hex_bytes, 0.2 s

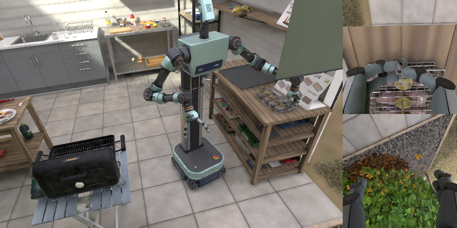R 105 909 1044, 27 82 -51, 95 -32 -2, 126, tips 0 -75 146, 12 74 147, -12 74 147. L 877 1015 1442, 0 100 0, -99 0 -16, 4, tips 0 13 129, 12 -10 131, -12 -7 130. Base. Camera 1870, -3 58 81, 100 6 0

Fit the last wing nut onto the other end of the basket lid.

8008008008008008000008008008008008008008008008008077F7822800800800FFF800800800800800800800800800800800800
